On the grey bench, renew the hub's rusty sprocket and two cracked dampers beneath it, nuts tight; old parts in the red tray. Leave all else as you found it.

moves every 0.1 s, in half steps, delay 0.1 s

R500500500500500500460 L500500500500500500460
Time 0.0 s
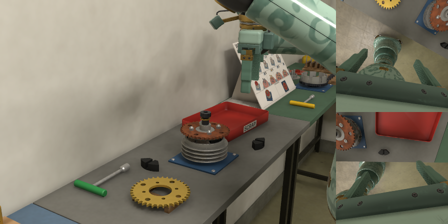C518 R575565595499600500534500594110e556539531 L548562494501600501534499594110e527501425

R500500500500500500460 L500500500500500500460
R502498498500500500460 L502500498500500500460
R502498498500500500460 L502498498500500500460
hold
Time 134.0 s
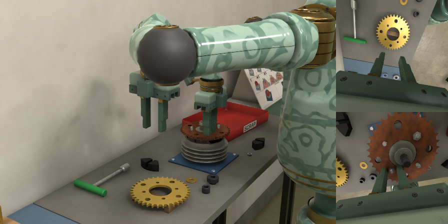C518 R529611546499600500554500584023e570546605 L492587491500600501582501443034e499529418

hold
hold
hold
hold
R502498500500500500497
R502498500500500500505
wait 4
R502498500500500500490
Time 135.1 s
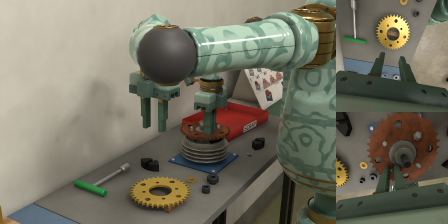C518 R529611546499600500554500584012e570546605 L492587491500600501582501443034e499529418

hold
R502498500500474500500
R502498500500426500500e506520501
R502498500500394500500
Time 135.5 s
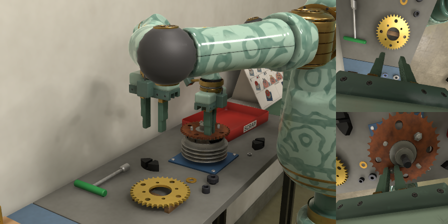C518 R529611546499600500553500585012e570547605 L492587491500600501582501443034e499529418

R502498500500384500500
R502498500500382500500
R502498500500380500500e509528497
R502498500500382500500
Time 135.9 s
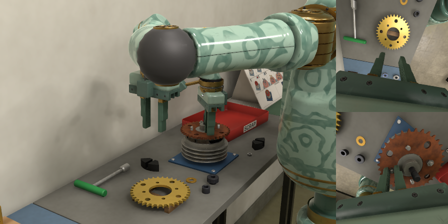C518 R529611546499600500479500598012e572551605 L492587491500600501582501443034e499529418

R502500500500382502500
R502500500500380502500
R502500500502380500500e507524493
R502498500502382500500
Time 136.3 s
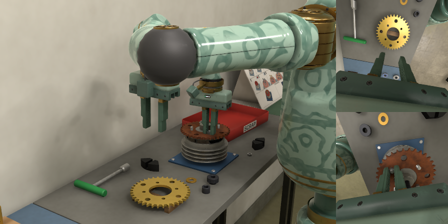C518 R529611546499600499412499547012e573557604 L492587491500600502582501443034e499529418

R502498500500382500500
R502498500500382500500
R502498500500382502500e510526491
R502498500500382502500
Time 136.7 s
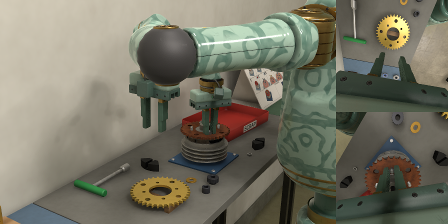C518 R529611546499600500412499453012e575561603 L492587491500600502582501443034e499529418

R500500500500380500500
R500500500500380500500e508526489
R502498500500382502500
R502498500500382502500
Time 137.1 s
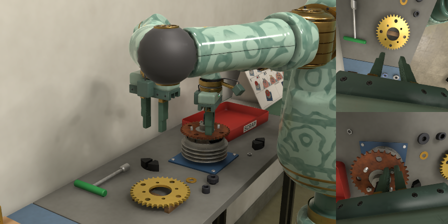C518 R529611546500600500479500402012e576566601 L492587491500600502582501443034e499529418

R500500500500382502500e508526487
R500500500500380500500
R502498500500380500500e509526483
R502500500500408500500
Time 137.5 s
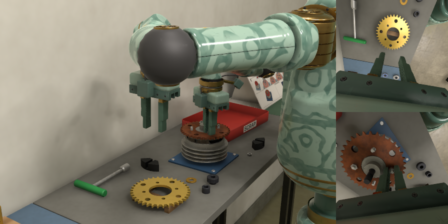C518 R529611546499600500562500421012e578571598 L492587491500600501582501443034e499529418

R502500500500454500500
hold
R502500500500498500500
hold
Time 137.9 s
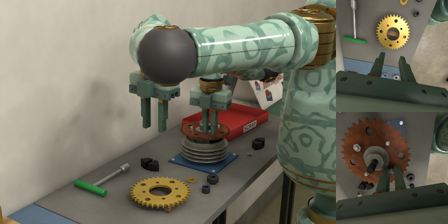C518 R529611546499600500589501454012e579574597 L492587491500600502582501443034e499529418

hold
R502500500500502500510
R502500500500502500509
hold
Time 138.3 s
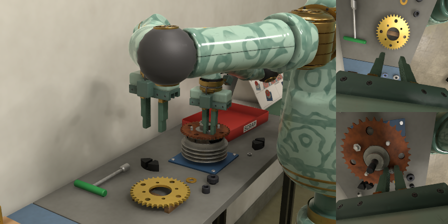C518 R529611546499600500589501454020e579574597 L492587491500600501582501443034e499529418

R500498500
R500498500500526500500
R500498500500572500500
R500498500500606500500e494480513
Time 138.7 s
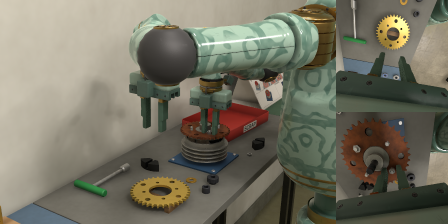C518 R529611546500600500585500447021e579573597 L492587491500600501582501443034e499529418

R500500500500618500500
R500500500500618500500
R502500500500618500500e494478513
R502498500500618500500
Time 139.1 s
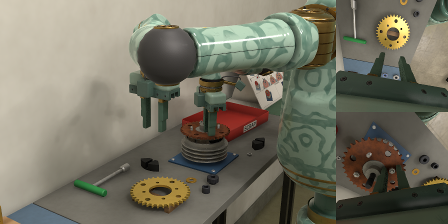C518 R529611546499600500520500402021e577568600 L492587491500600501582501443034e499529418

R500498498500620500500
R500498498498620500500e492480509
R502498500498620500500
R502498500500618500500
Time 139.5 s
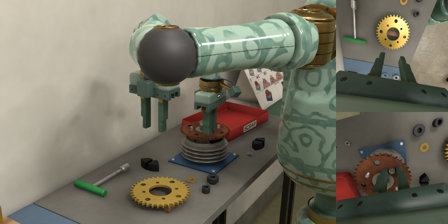C518 R529611546499600500438499422021e575564602 L492587491500600501582501443034e499529418

R500500500500618498500e493478505
R500500500500618500500
R500498500500620500500
R502498500498618500500e493478507
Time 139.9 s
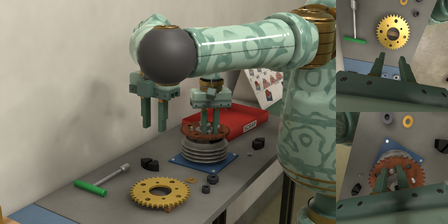C518 R529611546499600500400499497021e574559604 L492587491500600502582501443034e499529418

R502498500498620500500
R502500500498620500500
R500498500500618498500e494478501
R500498498500618498500
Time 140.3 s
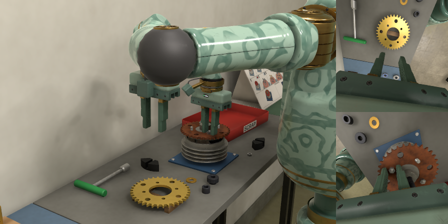C518 R529611546499600500434499575021e572553605 L492587491500600501582501443034e499529418

R500500498500618500500
R500500500498620500500
R502498500498620500500e495480503
R502498500500618500500
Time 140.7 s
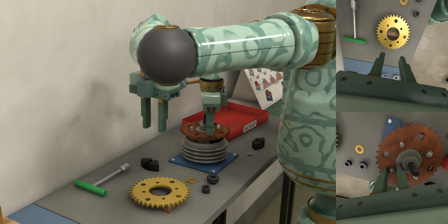C518 R529611546499600500515500599021e571548605 L492587491500600501582501443034e499529418

R500498498500618500500
R500498500500592500488
R500500500500546500500
hold
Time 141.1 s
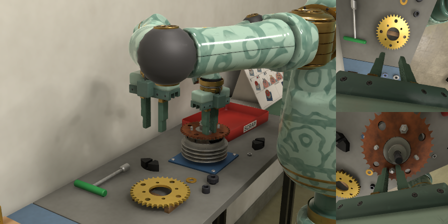C518 R529611546499600500581501558012e569543605 L492587491500600501582501443034e499529418

hold
R502500500500474500500
R502500500500428500500e508524503
R502500500500394500500
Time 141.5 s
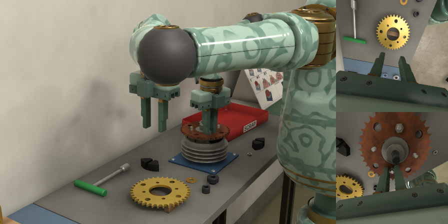C518 R529611546499600500581501559012e569543605 L492587491500600501582501443034e499529418

R502500500500382500500
R502500500500380500500
R502500500500382500500e509528497
R502500500500382500500
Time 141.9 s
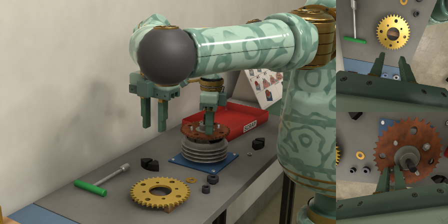C518 R529611546499600500512500599012e571548606 L492587491500600502582501443034e499529418

R502500500500382500500
R502500500500380500500
R502500500500380500500e507528495
R502500500500382502500
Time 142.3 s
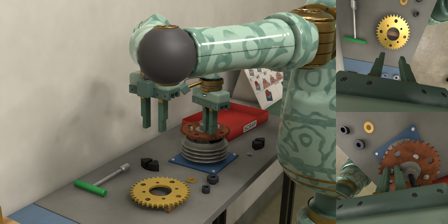C518 R529611546499600500432500573012e572554605 L492587491500600502582501443034e499529418

R502500500500382502500
R502500500502380500500
R502500500502382500500e508526491
R502500500500382500500
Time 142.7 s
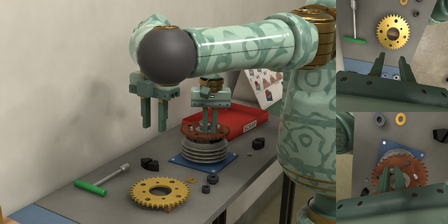C518 R529611546499600500400499494012e574558604 L492587491500600502582501443034e499529418

R502500500500382500500
R502500500500380502500
R502500500500380502500e510528489
R502500500500382500500
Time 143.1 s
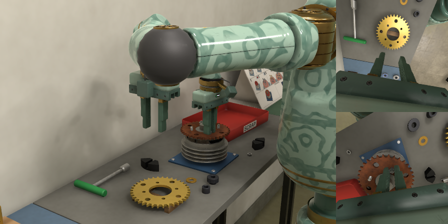C518 R529611546499600500440499420012e575563602 L492587491500600502582501443034e499529418

R502500500500382500500
R502500500500382500500e508526487
R502500500500380502500
R502500500500380502500
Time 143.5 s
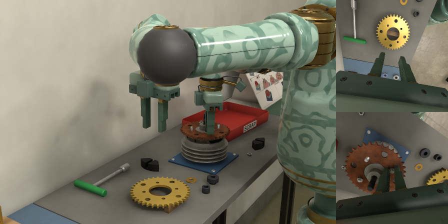C518 R529611546499600500522500402012e577569600 L492587491500600502582501443034e499529418

R502500500500380500500e509524483
R502500500502408500500
R502500500500454500500
R502500500500488500500
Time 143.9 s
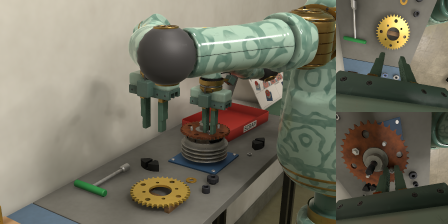C518 R529611546499600500586501449012e579574597 L492587491500600502582501443034e499529418

hold
hold
R502500500500500500510
R502500500500500500509
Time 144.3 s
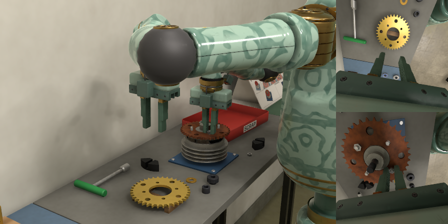C518 R529611546499600500589501454012e579574597 L492587491500600501582501443034e499529418

hold
R500500500
R500500500500526500500
R500498500500572500500
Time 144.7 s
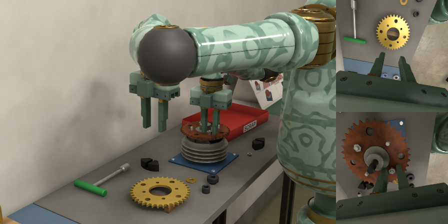C518 R529611546499600500588501452021e579574597 L492587491500600501582501443034e499529418

R500498500500606500500e492478513
R500498500500618500500
R500498500500620500500
R502500500498620500500e492480513
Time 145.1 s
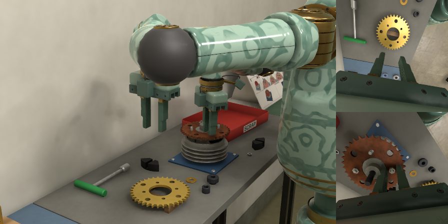C518 R529611546499600500531501405021e577570599 L492587491500600501582501443034e499529418

R502500500498618500500
R500498500498618500500e492480509
R500498500500620498500
R502500498500620498500
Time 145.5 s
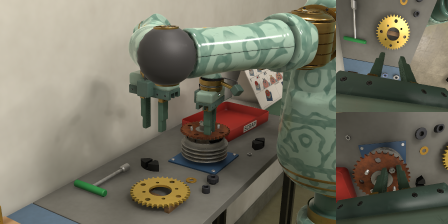C518 R529611546499600500447499415021e576565602 L492587491500600501582501443034e499529418

R502498500500620500500e493478507
R500498500500618500500
R500500500498618500500
R500500500498618500500e495478507
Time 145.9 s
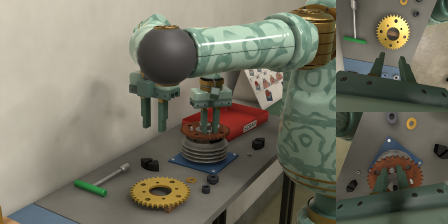C518 R529611546499600500401499486021e574560603 L492587491500600501582501443034e499529418

R502498500500618500500
R502498500500620498500
R502498498498620498500e493480503
R500500498498620500500
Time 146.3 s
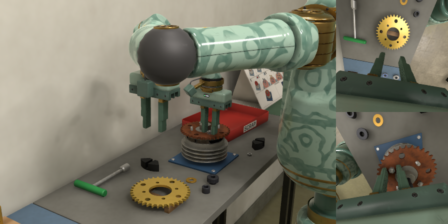C518 R529611546499600500426499567021e572554605 L492587491500600501582501443034e499529418

R500498500500618500500
R502498500500618500500
R500498500500620500500e494478501
R500500500500618500500
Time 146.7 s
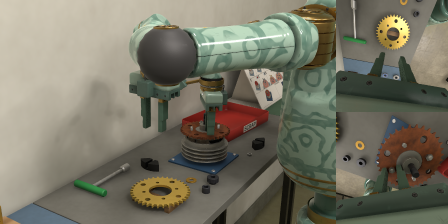C518 R529611546499600500504500600021e571549605 L492587491500600501582501443034e499529418

R502500500498618500500
R500498500498618500500
R500498500498594500488e496484499
R500498498500548500500
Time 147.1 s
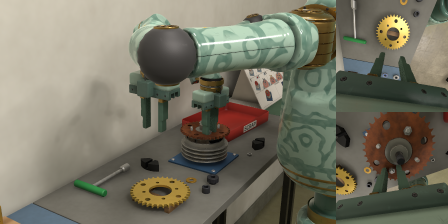C518 R529611546499600500578501563021e570544606 L492587491500600501582501443034e499529418

R502500498
hold
R502500498500472500497
R502500500500426500497
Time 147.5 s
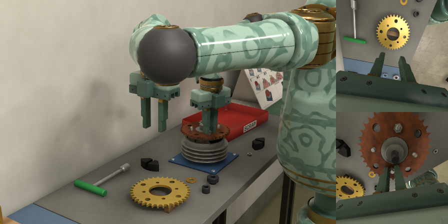C518 R529611546499600500584501555012e569543605 L492587491500600501582501443034e499529418

R502500500500394500497
R502500500500382500505e506530499
R502500500500382500500
R502500500500380500500
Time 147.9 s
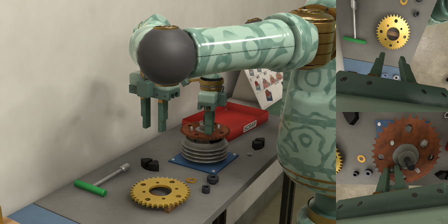C518 R529611546499600500533501594012e570547606 L492587491500600501582501443034e499529418

R502500500502380500500
R502500500502382500500e507528495
R502500500500382500500
R502500500500380500500
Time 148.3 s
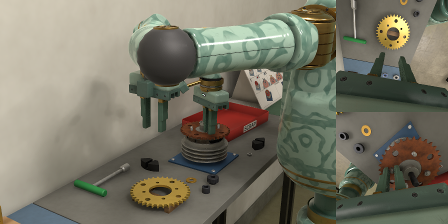C518 R529611546499600500440500580012e572552605 L492587491500600502582501443034e499529418

R502500500500382500500
R502500500502382500500e509526493
R502500500500380502500
R502500500500380502500
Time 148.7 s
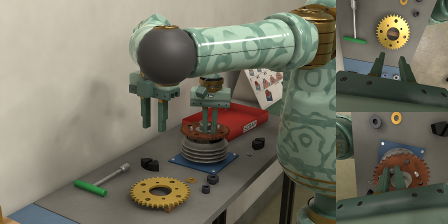C518 R529611546499600500400499506012e573557604 L492587491500600502582501443034e499529418

R502500502500382502500
R502500502502380500500e508526491
R502500502502382500500
R500500500500382500500
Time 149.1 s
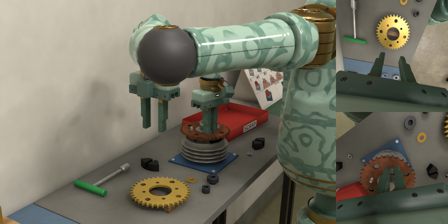C518 R529611546499600500432499427012e575562603 L492587491500600502582501443034e499529418

R500500500500382502500
R500500500500382502500e510528489
R500500500500380500500
R500500500500380500500
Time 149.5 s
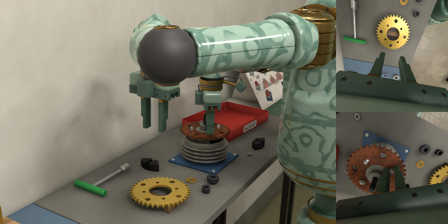C518 R529610546499600500512500401012e577567601 L492587491500600501582501443034e499529418

R500500500500382502500e511528486
R502500500500382502500
R502500500500408500500
R500500500500454500500
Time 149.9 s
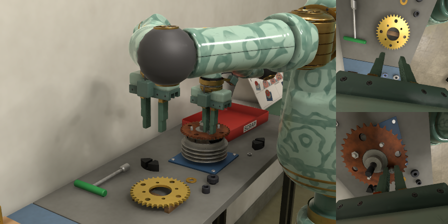C518 R529610546499600500583501444012e578572598 L492587491500600501582501443034e499529418

hold
R500500500500498500500
hold
hold
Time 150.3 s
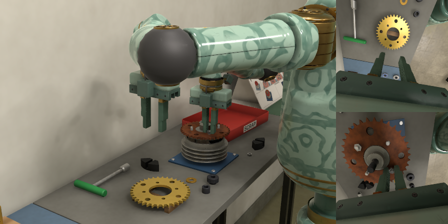C518 R529610546499600500589500454012e578573597 L492587491500600501582501443034e499529418

R502500500500500500510
R502500500500500500509
hold
hold
R500498500500526500500e500500500
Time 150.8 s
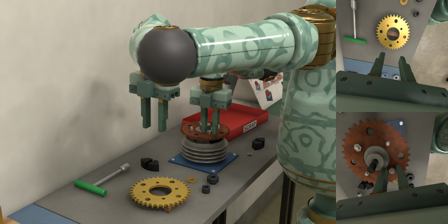C518 R529611546499600500589500454021e578573597 L492587491500600501582501443034e499529418

R500500500500574500500
R500500500500606500500
R500498500500618500500e492476513
R500498500500620500500
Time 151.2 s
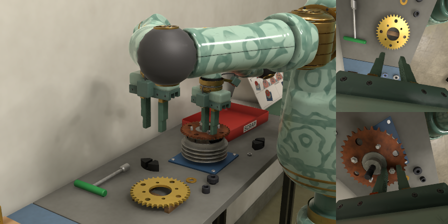C518 R529611546499600500568500427021e578571599 L492587491500600501582501443034e499529418

R502500500500620500500
R502500500500618500500e492478511
R500498498498618500500
R500498498498618500500
